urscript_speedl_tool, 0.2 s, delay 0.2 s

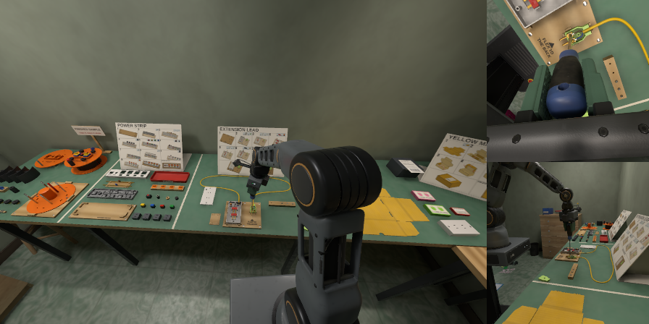R 43 551 461, -15 99 5, 33 0 94, 31. Base. Camera 745, 0 66 76, 100 0 0

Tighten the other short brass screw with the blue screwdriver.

speedl(in_tool([0.002, 0.001, -0.001, 0.36, -0.01, -2.13]), a=5)
rq_move(196)
set_base([0.000, 0.000, 0.00])
